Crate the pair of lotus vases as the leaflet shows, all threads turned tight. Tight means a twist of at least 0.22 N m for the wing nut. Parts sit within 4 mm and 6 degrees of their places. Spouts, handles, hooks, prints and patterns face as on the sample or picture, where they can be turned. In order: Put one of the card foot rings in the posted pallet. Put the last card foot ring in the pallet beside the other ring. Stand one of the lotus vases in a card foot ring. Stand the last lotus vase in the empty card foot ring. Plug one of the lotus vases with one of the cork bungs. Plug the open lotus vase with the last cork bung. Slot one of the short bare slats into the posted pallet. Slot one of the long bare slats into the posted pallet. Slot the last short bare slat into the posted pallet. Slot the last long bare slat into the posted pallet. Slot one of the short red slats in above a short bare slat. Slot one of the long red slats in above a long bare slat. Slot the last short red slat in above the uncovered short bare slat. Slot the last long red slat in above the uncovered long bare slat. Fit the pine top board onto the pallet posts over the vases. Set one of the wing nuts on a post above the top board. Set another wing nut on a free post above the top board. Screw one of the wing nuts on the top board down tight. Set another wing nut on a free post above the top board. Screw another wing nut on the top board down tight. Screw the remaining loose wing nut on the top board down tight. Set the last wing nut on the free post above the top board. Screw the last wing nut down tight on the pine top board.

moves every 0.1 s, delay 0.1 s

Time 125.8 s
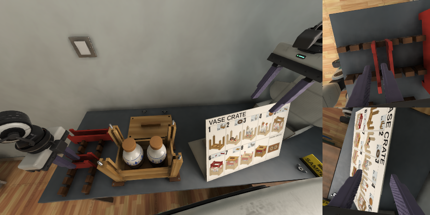C546 R585564317500600500474500597061e628524262 L405621288500600500493500600022e362529231 E488546

hold
L500506501
L500513501
L500515500e502500507
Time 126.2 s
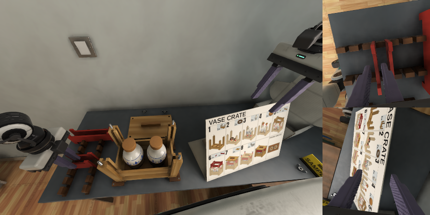C546 R585564317500600500474500597061e628524262 L405624288500600500493500600022e363530232 E488546

L500513500e501499505
L500507500e501501503
hold
L500500500
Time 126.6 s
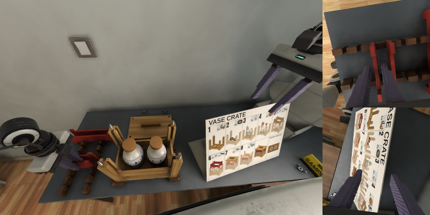C546 R585565317500600500474500597061e628524262 L405628288500600500493500600022e363530233 E488546

L500500500500500500478
hold
hold
hold
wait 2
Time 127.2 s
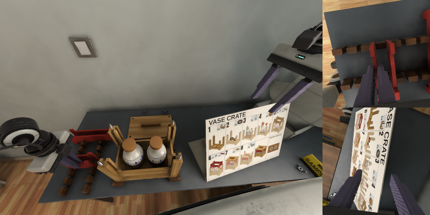C546 R585565317500600500474500597061e628524262 L405628288500600500493500600007e363530233 E488546

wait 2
L500488500
L500476500
L500469500500501500500
L500467500500502500500
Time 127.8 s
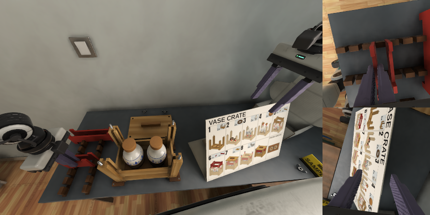C546 R585565317500600500474500597061e628524262 L405619288500600500494500600007e362529230 E488546

L500461500500506500500
L500454500499511500500
L500449500499514500500
L501448500499515500500e502484497
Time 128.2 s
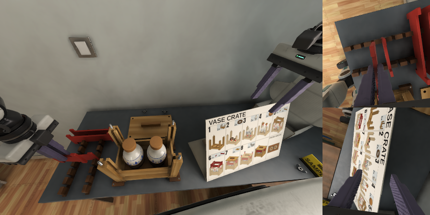C546 R585565317500600500474500597061e628524262 L405599288500600500508500600007e362525226 E488546

L502448500500516501500e503482499
L504448501500516501500e504483503
L511452501499517500500e506482510
L521458502499518500500e508479515
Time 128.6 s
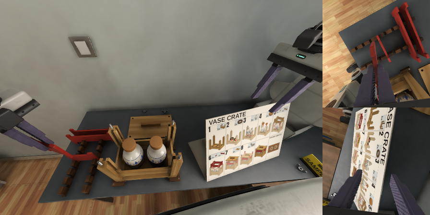C546 R585564317500600500474500597061e628524262 L408576288500600500533500594007e364517228 E488546

L532467504500518500500e512476521
L541476504500518500500
L547486505500517500500
L551494506500516499500
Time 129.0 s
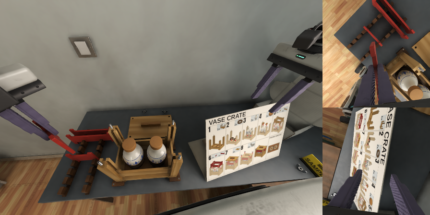C546 R585564317500600500474500597061e628524262 L425565290499600500557500582007e370507239 E488546

L553498506500515499500
L553499505500515499500e529483535
L553500505500515499500e531484533
L553500505500515499500e534487533
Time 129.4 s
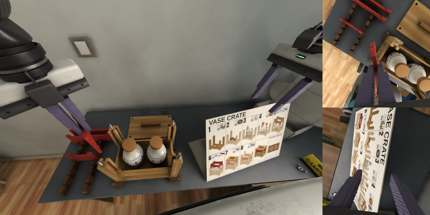C546 R585564317500600500474500597061e628524262 L448565292499600500575501566007e383499255 E488546

L553500506500515499500e537490532
L553500506500515499500e539492530
L553499505500515499500
L552499505501515499500
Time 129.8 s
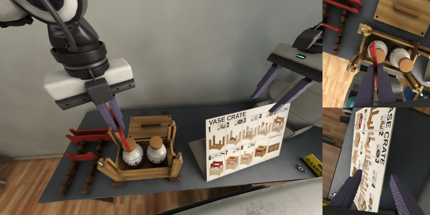C546 R585564317500600500474500597061e628524262 L472564294499600499588501547007e401495269 E488546

L552500506501515499500
L553500506500515499500e547499519
L553499506500515499500
L551500505501514499500
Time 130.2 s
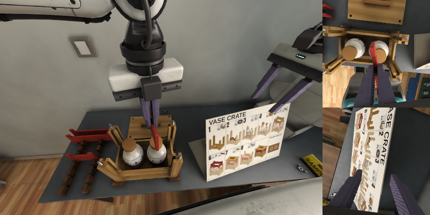C546 R585564317500600500474500597061e628524262 L495564296500600499597501525007e422495277 E488546

L541509504501514500500
L528518503501513500500
L514521503501508499500
L503519501500504499500
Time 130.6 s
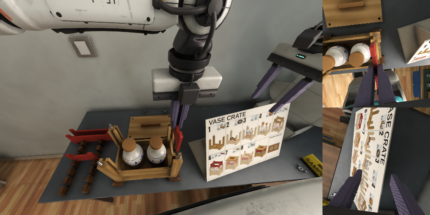C546 R585564317500600500474500597061e628524262 L508570297500600500600500508007e435499282 E488546

L499511500
hold
hold
L499503500
L499506501
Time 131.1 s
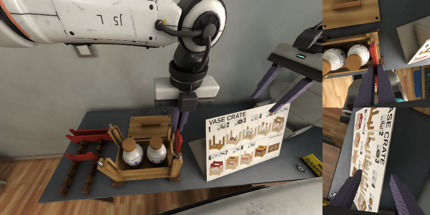C546 R585564317500600500474500597061e628524262 L508573297500600500600500507007e435501283 E488546

L500507501
L500508500
L500510500501500500500
L500512500
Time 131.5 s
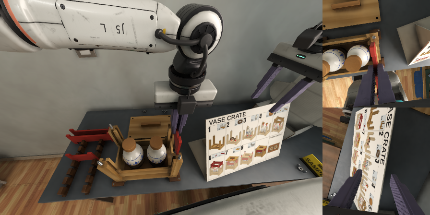C546 R585564317500600500474500597061e628524262 L508577298500600500600500507007e435503283 E488546

L500519500e500505502
L500527500e501509504
L500532500e501513506
L500532500e502514506
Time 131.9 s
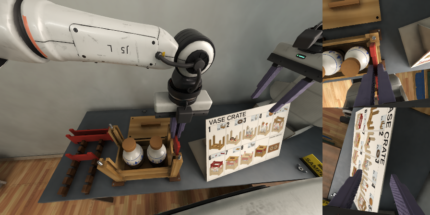C546 R585564317500600500474500597061e628524262 L508587298500600501600500507007e435507285 E488546

L500525500e502511504
L500517500e501507502
L500512500
L500509500
